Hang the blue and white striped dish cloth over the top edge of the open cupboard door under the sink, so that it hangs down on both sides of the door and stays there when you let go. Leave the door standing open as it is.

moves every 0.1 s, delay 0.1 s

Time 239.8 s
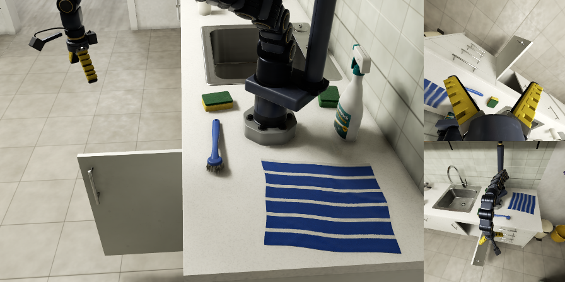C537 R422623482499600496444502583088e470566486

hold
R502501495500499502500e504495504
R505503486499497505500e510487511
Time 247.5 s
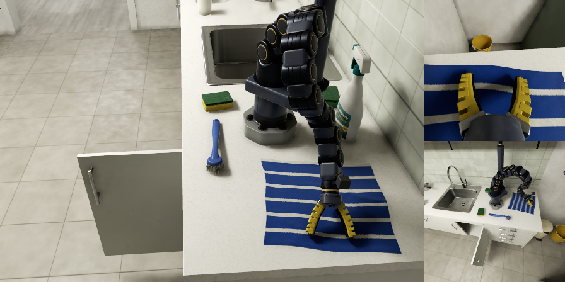C537 R569686406490558419401500512063e552615439

R500506501
R500500500
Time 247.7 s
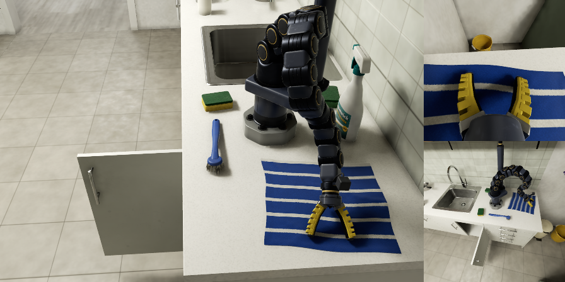C537 R569686406490558419401500512064e552615439

hold
R500500500
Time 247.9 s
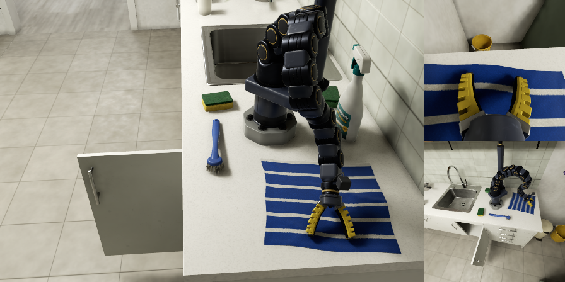C537 R569686406490558419401500512063e552615439

hold
hold
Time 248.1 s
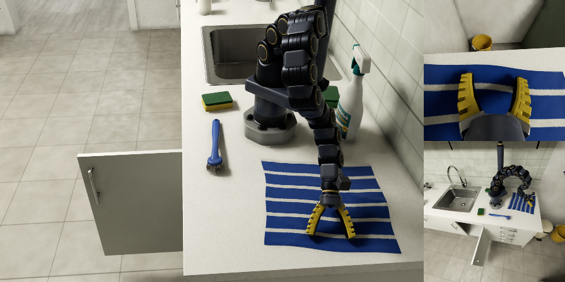C537 R569686406490558419401500512063e552615439

hold
R500500500500500500460
R500500500500500500460
R500500500500500500460
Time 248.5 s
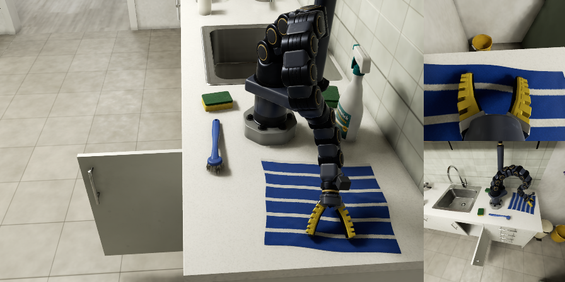C537 R569686406490558419401500512063e552615439

R500501501501500500490
R500502501501500500490
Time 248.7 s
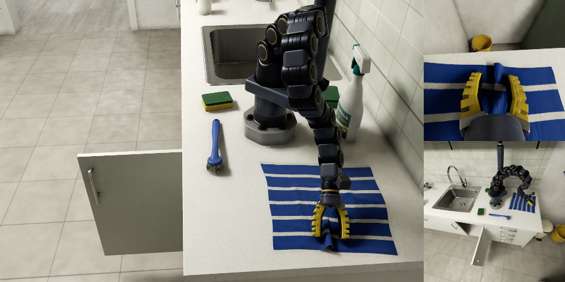C537 R569686406490558419401500512029e552615439

R500502501500500500490
R500502500500500499490
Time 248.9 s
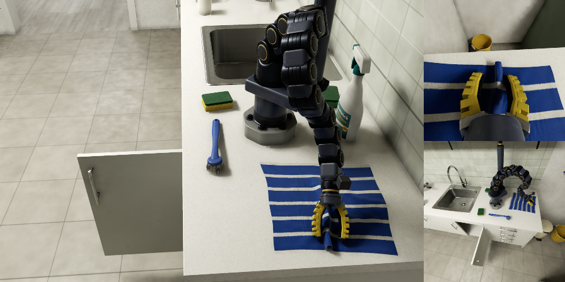C537 R569686406490558419401500512038e552615439

R500502500501500499490
R500502500501500500490
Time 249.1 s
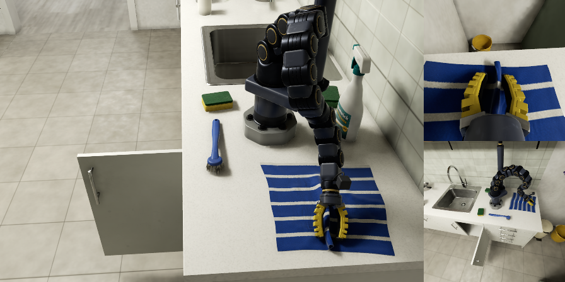C537 R569686406490558419401500512029e552615439

R500502500500500500490
R500502501500500500490
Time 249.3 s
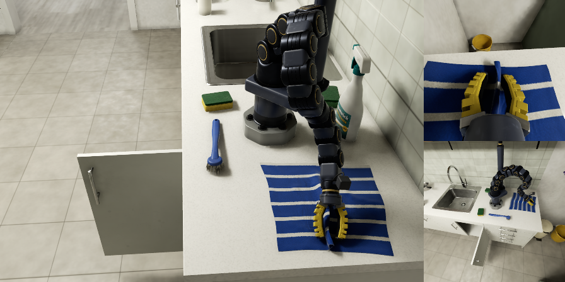C537 R569686406490558419401500512022e552615439

R500502501501500500490
R500502500501500500490
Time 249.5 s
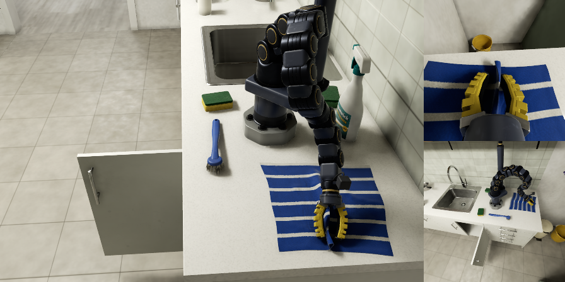C537 R569686406490558419401500512020e552615439

R500502500500499500492
R500502501500499500494
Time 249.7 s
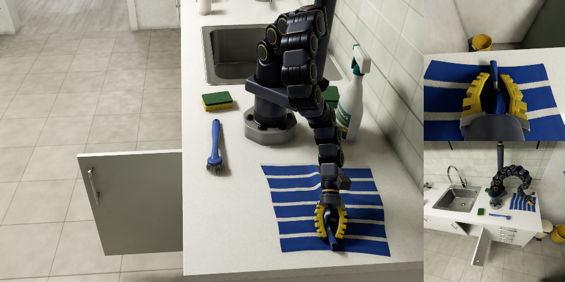C537 R569686406490558419401500512012e552615439

hold
hold
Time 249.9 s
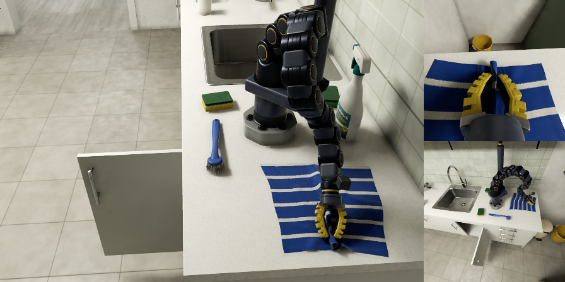C537 R569686406490558419401500512005e552615439

hold
hold
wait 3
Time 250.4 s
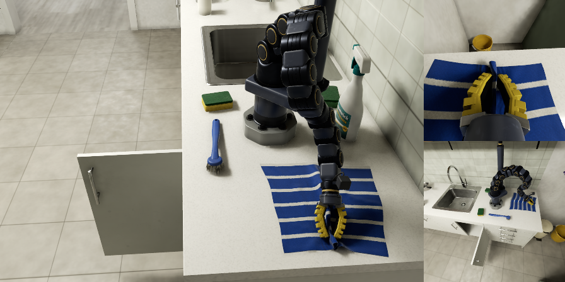C537 R569686406491558419401500512005e552615439

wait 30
R500501500
R500499500
R500497500
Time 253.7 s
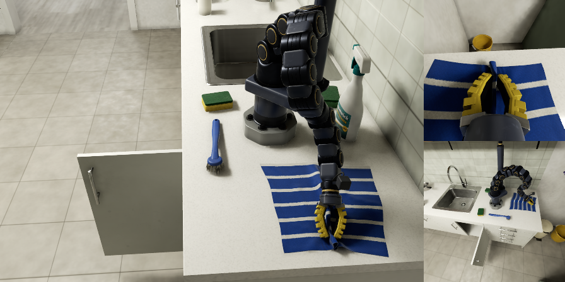C537 R569686406491558419401500512005e552615439

R500495500501500500500
R500491500
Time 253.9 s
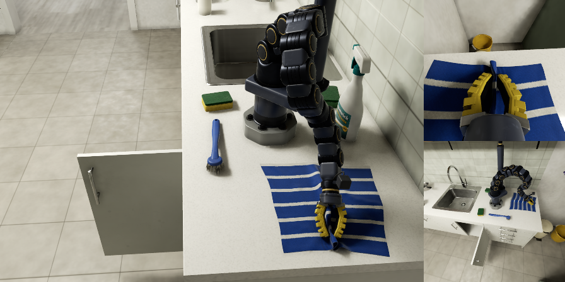C537 R569685406490559420401500512005e551614439

R499486499501498501500
R498480495501497503500
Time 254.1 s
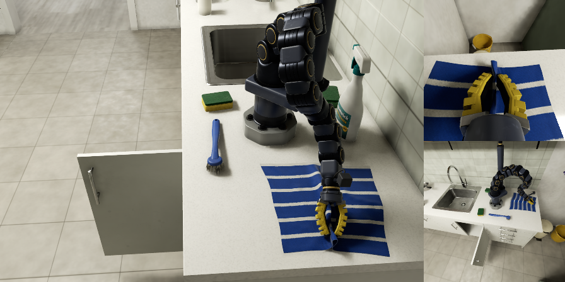C537 R569683407491559420401500511005e550613439

R498474490502496504500
R496467487503495504500e493460499
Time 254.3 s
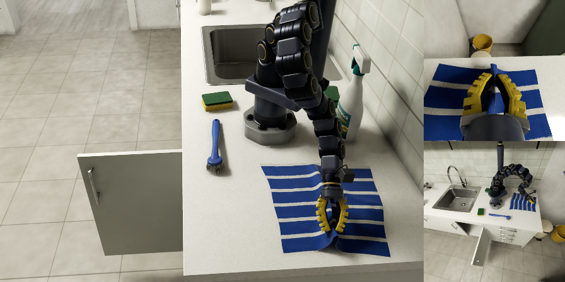C537 R569678405491560420400497509005e549609439

R493460487503494504500e491452502
R488457489503494505495e489449507
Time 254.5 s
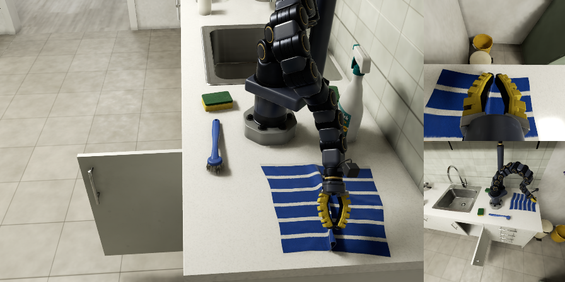C537 R568670402493562422400494504005e548600438

R485458492504496505500
R490474497503498503500
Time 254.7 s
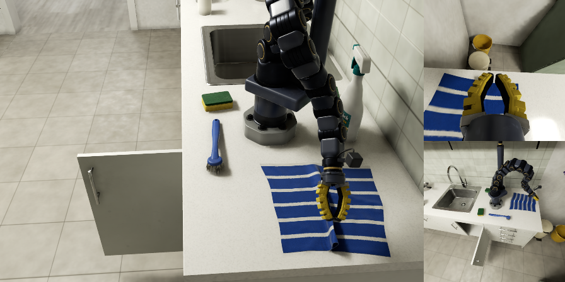C537 R565661400494563423400490500001e545589440

hold
R499500500
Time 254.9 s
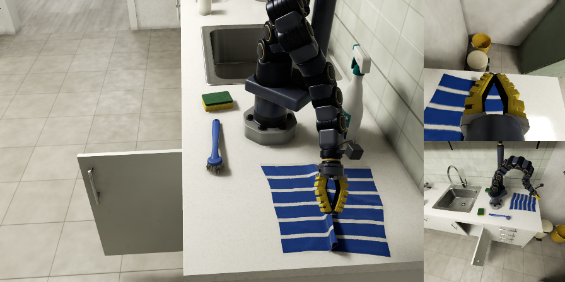C537 R564656400494565424401489499000e543582442

hold
R500500500500500500540
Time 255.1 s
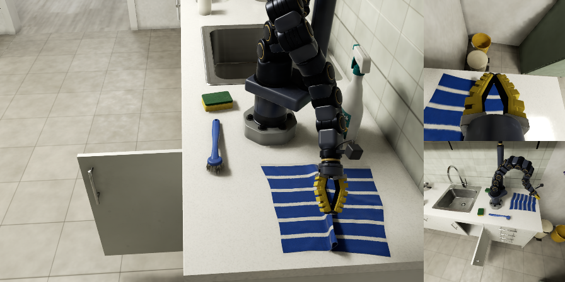C537 R563657400494565424401489499000e543582442

R504507500500502498540
R510516501499504496540
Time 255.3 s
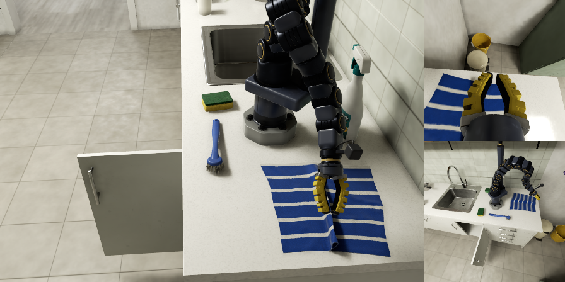C537 R564657400493565424401489499018e543582442

R513528504497506495516
R515538507496507494500e513545493
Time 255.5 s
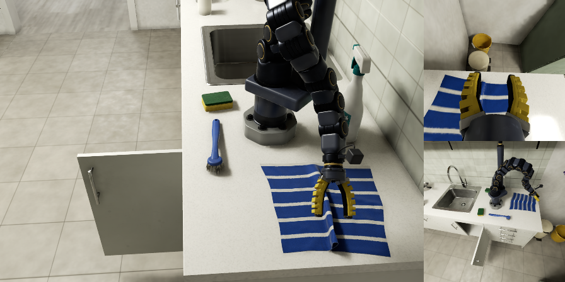C537 R566661400493564424400492503048e544586441

R512540509496507494500e514547495
R507539511496505496500e512544498
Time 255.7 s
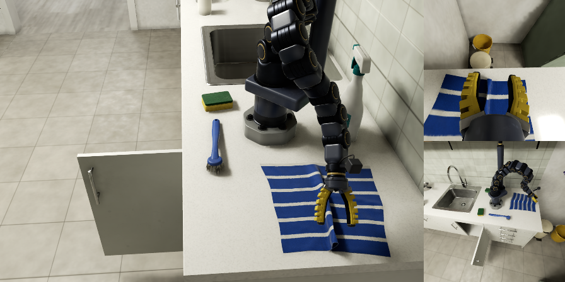C537 R569670402492562422400497508048e547595439

R503532512497502498500e509536500
R501523510497501499500e506526501
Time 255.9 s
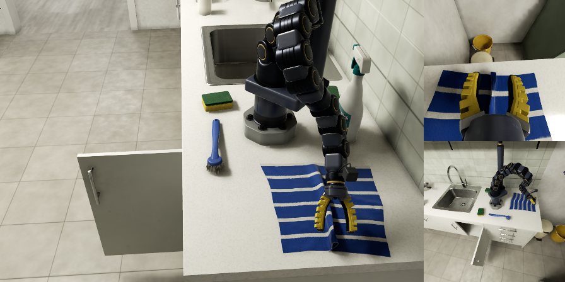C537 R570678404490560421401499512048e549605439

R500513506
hold
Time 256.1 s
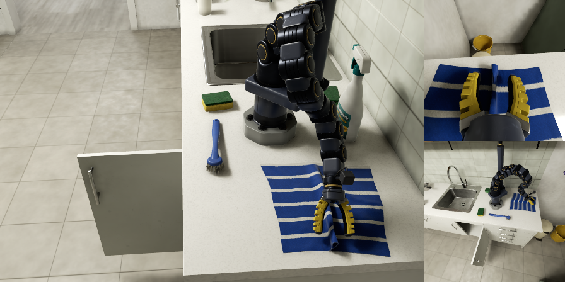C537 R570683406491559420401500512048e551611439

hold
hold
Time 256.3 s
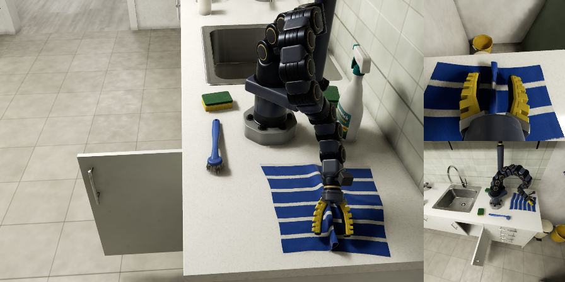C537 R570683406490559419401500512048e551613439

R500500500
R500501500
R500502500
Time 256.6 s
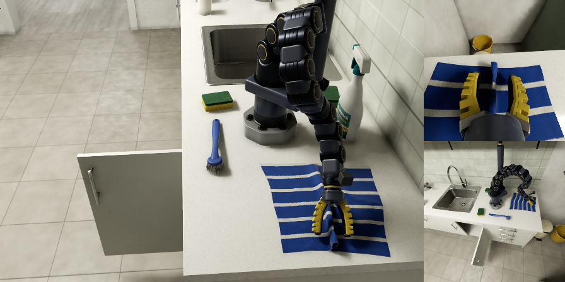C537 R570683406490559420401500512048e551612439

R500503500
R500504500
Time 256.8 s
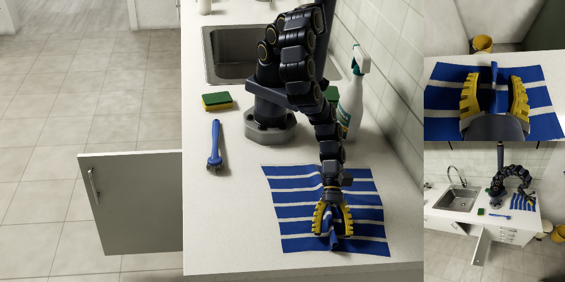C537 R570684406490559420401500512048e551613439

R500504500
R501504500
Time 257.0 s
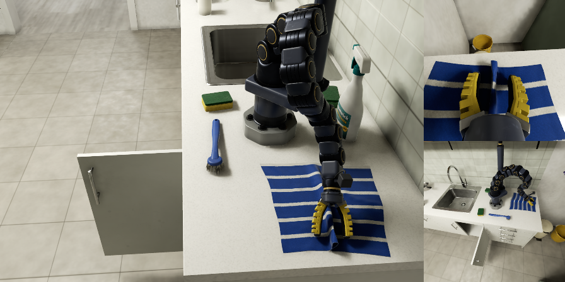C537 R570685406490559420401500512048e551614439

R501505500
R500506500
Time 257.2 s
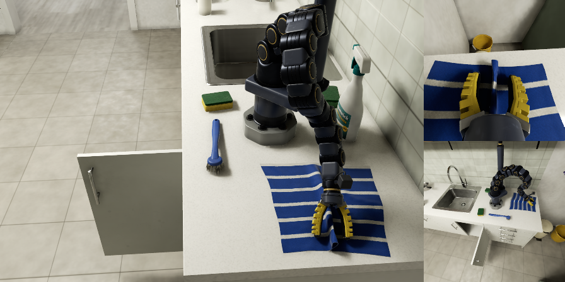C537 R570685406490558419401500512048e552614439

R500506501
R500500500500500500497
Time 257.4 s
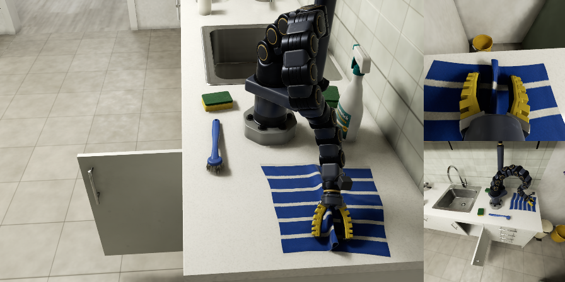C537 R570686406490558419401500512049e552615439

R500500501
hold
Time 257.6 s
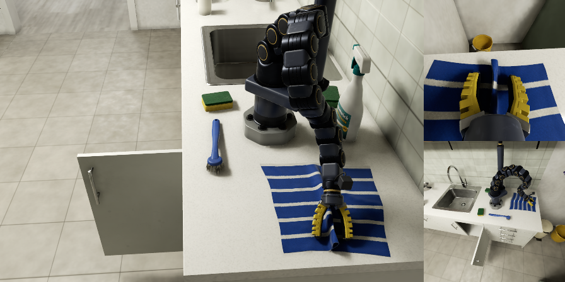C537 R570686406490558419401500512047e552615439

hold
hold
R500500500
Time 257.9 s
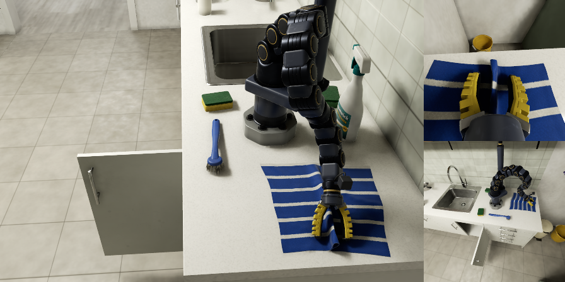C537 R570686406490558419401500512047e552615439

R500500500501500500490
R500500501501500500490
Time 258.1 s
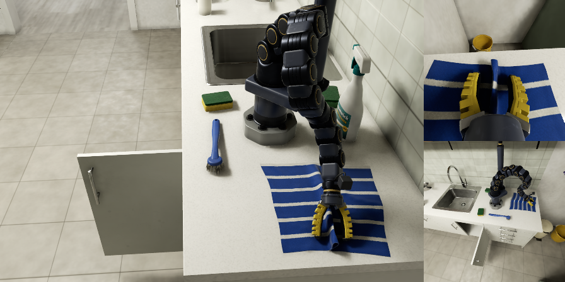C537 R570686406490558419401500512047e552615439

R500500501500500500490
R500500500500500500490
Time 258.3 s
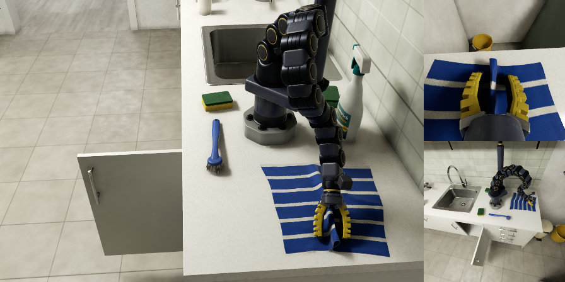C537 R570686406490559420401500512036e552615439

R500501499500500500490
R500501500500500500490
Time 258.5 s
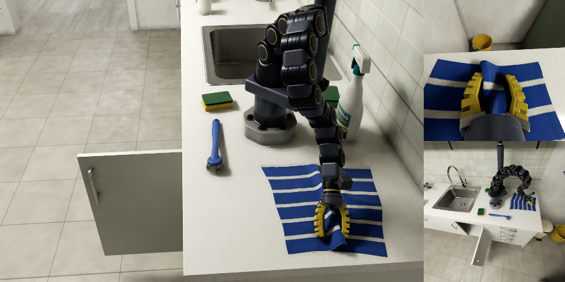C537 R570686406490559420401500512028e552615439

R500500500500500499490
R500500500500500499490
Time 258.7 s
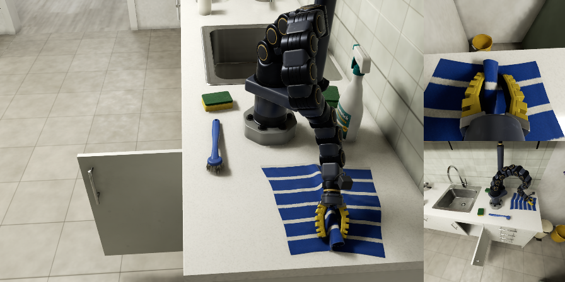C537 R570686406490559420401500512020e552615439

R500500500500500500491
R500500500500500500492
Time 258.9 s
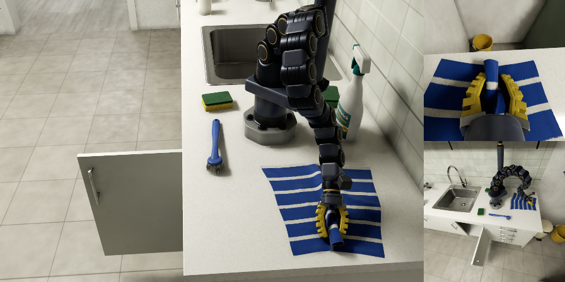C537 R570686406490559419401500512012e552615439

R500500500500500500495
hold
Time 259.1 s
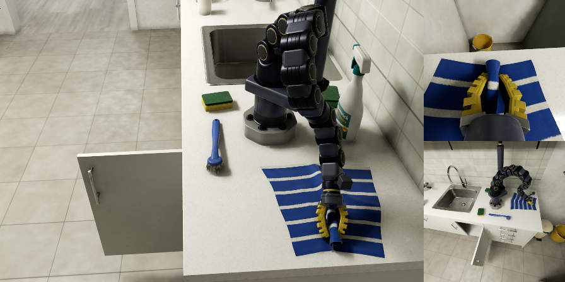C537 R570686406490559420401500512004e552615439

hold
hold
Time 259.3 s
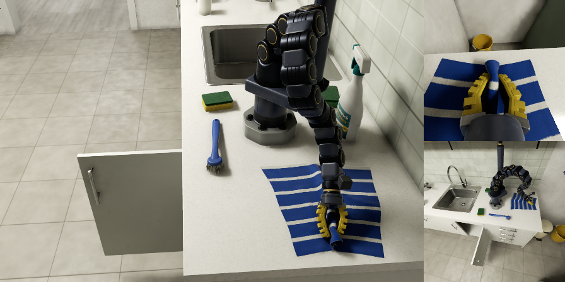C537 R570686406490559420401500512003e552615439

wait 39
R500498500
R500496500
R500494500
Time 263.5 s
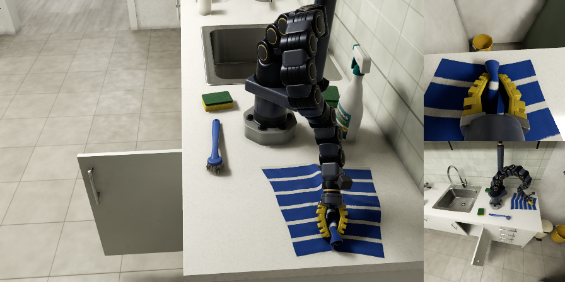C537 R570686406490559420401500512003e551615439

R499491500501499501500
R499487499501498502500
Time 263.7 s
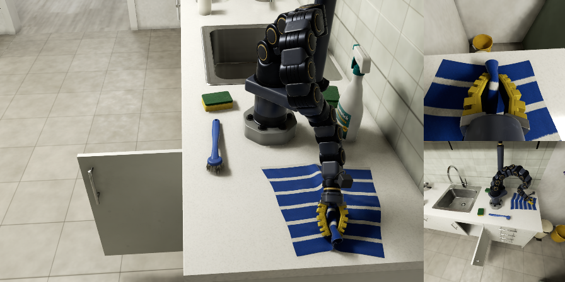C537 R570684407490559420401500512003e551614439

R499480494501496502500
R498474490502496503500
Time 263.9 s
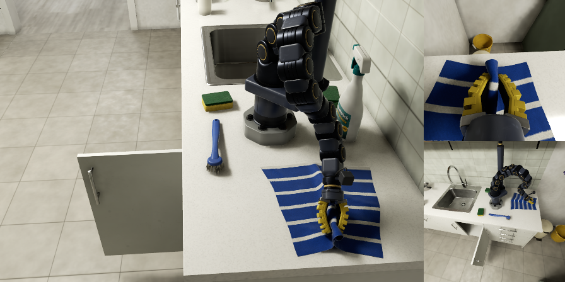C537 R570682407491559420401499510003e550611439

R496466488503495504500e493461500
R493460487503494505500e492453502
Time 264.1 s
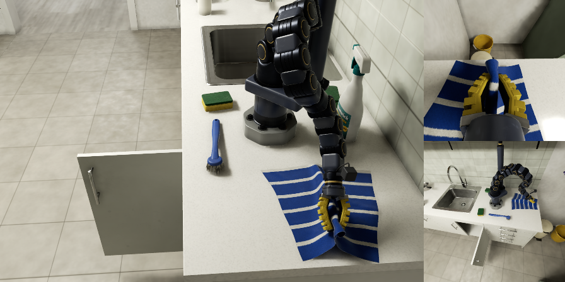C537 R570676404492560421400497507003e548605439

R488457489503495505500e489450507
R484457492504496505500e488449511
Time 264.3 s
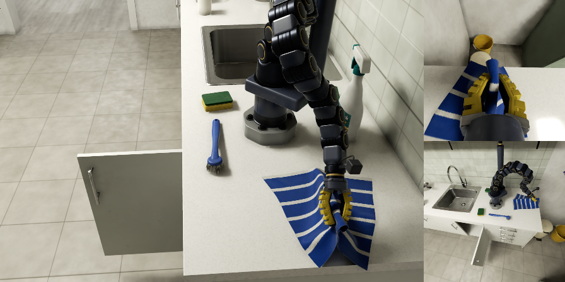C537 R568668402493562422400493503003e546595439

R483461496504496505500e489454514
R483466499503497504500e491460515
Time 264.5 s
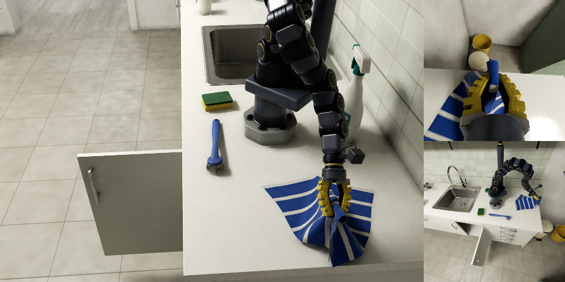C537 R565658400494564423401489499003e544584442

R486476500e494472512
R491486501501499501500e497483508
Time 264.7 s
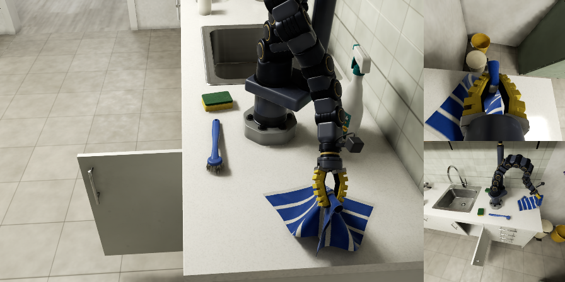C537 R561650400494565425401486497003e542575445

R496493501e499492504
R499498500501500501500e500498501
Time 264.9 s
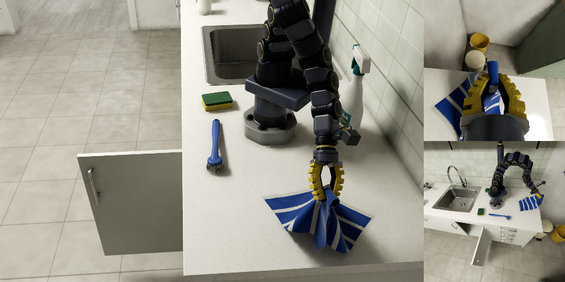C537 R559647400493566425401486496003e541571447

hold
hold
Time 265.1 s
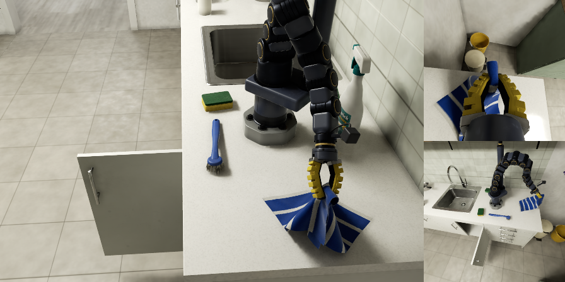C537 R559646400493566425401485496003e541570447

hold
hold
